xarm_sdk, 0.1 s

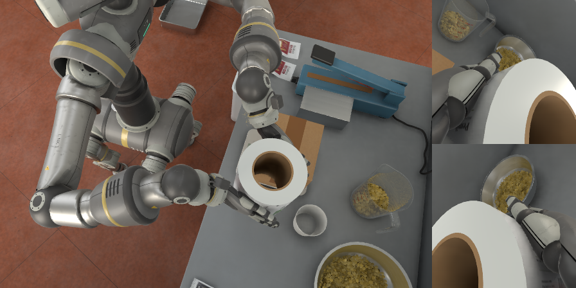R 632 -344 298, 61 76 -23, 54 -61 -58, 25, tips 47 87 62, 22 120 83, 4 129 85, -15 122 82, -33 103 71. L 642 -314 301, 13 -97 -22, -78 -23 58, 24, tips 46 -87 63, 22 -118 84, 3 -129 85, -15 -122 82, -34 -108 66. Camera 584 -557 997, -12 36 -92, 95 31 0
right.set_servo_cartesian([632.5, -344.5, 298.1, -111.2, -51.4, -21.9])
right.set_gripper_position(260)
right.move_thumb(46.6, 87.1, 62.3)
right.move_index(22.5, 119.7, 82.8)
right.move_middle(4.1, 129.1, 85.4)
right.move_ring(-15.0, 121.9, 81.9)
right.move_little(-33.0, 103.1, 71.4)
left.set_servo_cartesian([642.2, -314.0, 301.2, 110.7, -51.9, -9.0])
left.set_gripper_position(250)
left.move_thumb(46.1, -87.4, 62.5)
left.move_index(21.9, -118.3, 84.3)
left.move_middle(3.1, -129.2, 85.2)
left.move_ring(-15.1, -121.6, 81.8)
left.move_little(-34.3, -107.5, 65.6)

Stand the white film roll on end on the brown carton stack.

right.set_servo_cartesian([646.1, -282.3, 303.8, -112.5, -52.0, -19.7])
right.set_gripper_position(284)
right.move_thumb(54.3, 83.5, 62.3)
right.move_index(22.4, 119.4, 82.1)
right.move_middle(4.1, 129.2, 85.2)
right.move_ring(-15.1, 121.4, 82.0)
right.move_little(-34.7, 96.2, 78.1)
left.set_servo_cartesian([645.2, -284.1, 303.6, 112.6, -52.0, -10.8])
left.set_gripper_position(266)
left.move_thumb(49.2, -86.0, 63.2)
left.move_index(22.4, -120.7, 81.1)
left.move_ring(-15.1, -121.7, 81.7)
left.move_little(-35.0, -106.8, 64.3)
